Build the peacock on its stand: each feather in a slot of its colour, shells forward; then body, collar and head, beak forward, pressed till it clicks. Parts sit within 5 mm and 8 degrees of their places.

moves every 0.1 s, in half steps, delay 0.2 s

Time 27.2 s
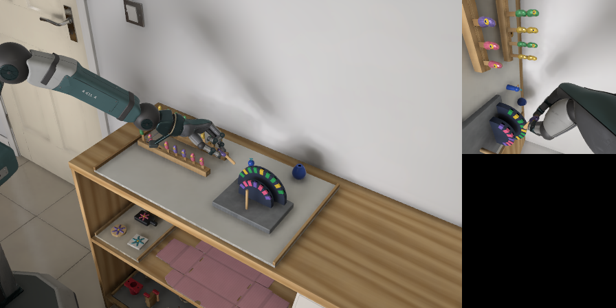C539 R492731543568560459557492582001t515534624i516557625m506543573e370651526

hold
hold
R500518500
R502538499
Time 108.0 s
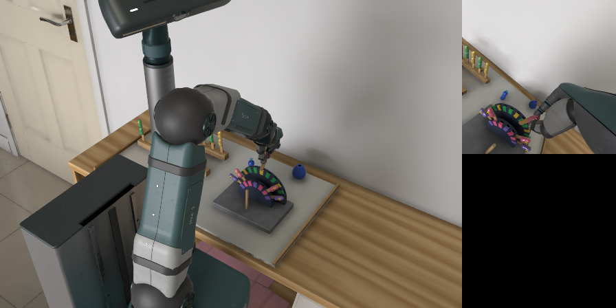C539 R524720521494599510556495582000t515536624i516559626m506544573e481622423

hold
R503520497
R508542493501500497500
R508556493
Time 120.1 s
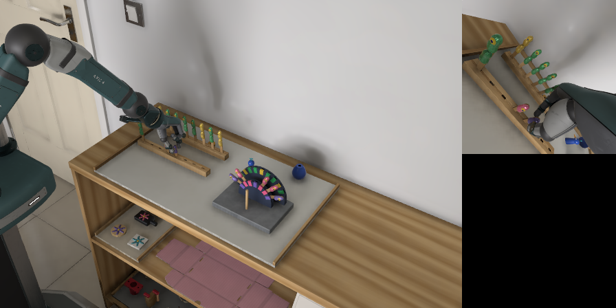C539 R457754578519597486560500580006t515532624i516561626m506544574e383639524

Rt500504500i501494500
Rt500501500i500498499
R502498499m500499499
R502492499
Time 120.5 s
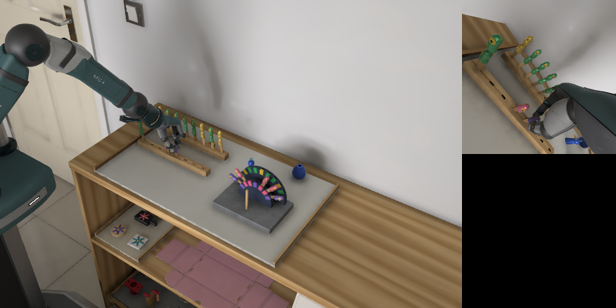C539 R457754578519597486560500580001t515534625i516557627m506544574e383639524

R499484498
R497480499m500500499
R500482500
R500490500
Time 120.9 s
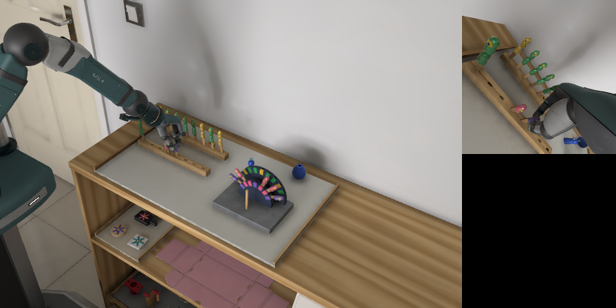C539 R457752578519597486560500580001t515534625i516557625m506543573e382638524

hold
hold
hold
hold
R500488500
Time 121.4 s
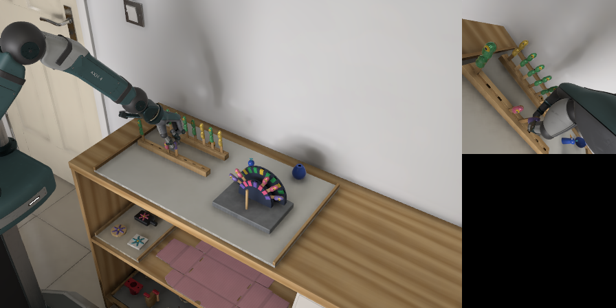C539 R457750578519597486560500580001t515534625i516557625m506544573e381637523

R500474500
R501456497
R502444493
R503428484498502501500
R505418475
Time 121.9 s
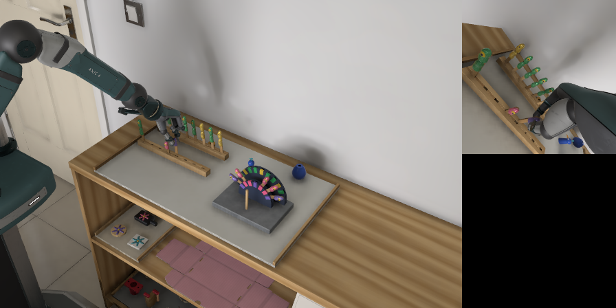C539 R457746577519597486560500580001t515534625i516557625m506544573e379635521

R508412470498502501500
R508414470496502501500
R507428475496502501500
R506446479498502501500
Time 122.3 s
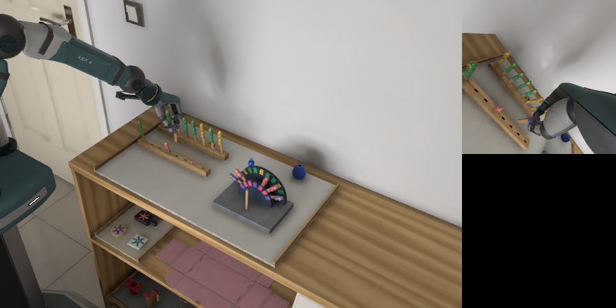C539 R458730573519597484561501579001t515534625i516557625m506544573e372629515

R505470488
hold
hold
hold
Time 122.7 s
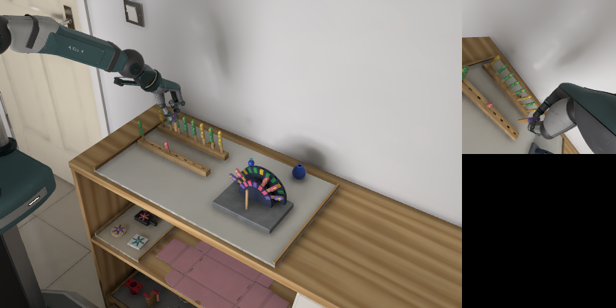C539 R459718569518597483562502578001t515534625i516557625m506544573e368625511

hold
B506500500
B517500500
B531500499
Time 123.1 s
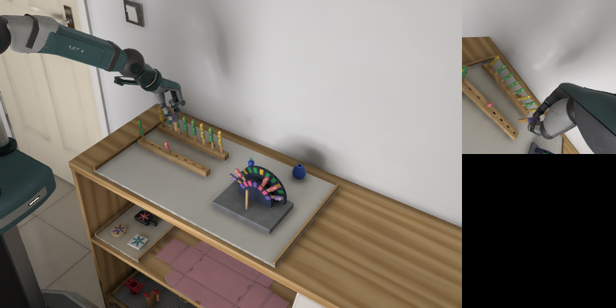C539 R459718569518597483562502578001t515534625i516557625m506544573e368625511

B542500498
B552500498
B559500498
B565500498
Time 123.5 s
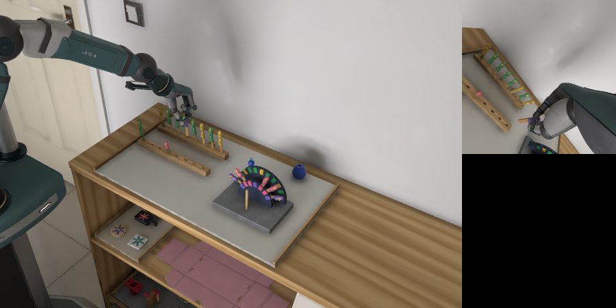C539 R470718561518597482563502578001t515534625i516557625m506544573e377625505

B568500498
B569500498
B566500498
B561500498
